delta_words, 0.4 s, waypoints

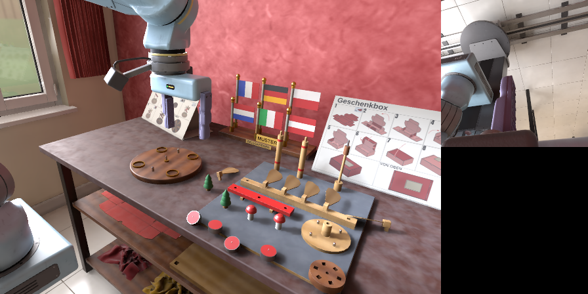R -84 161 468, 0 100 0, 80 0 -60, 72. Base. Camera 500, 1 41 91, 100 -3 0

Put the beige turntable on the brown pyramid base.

R right 1 near 1 tipaway 0 B501433499
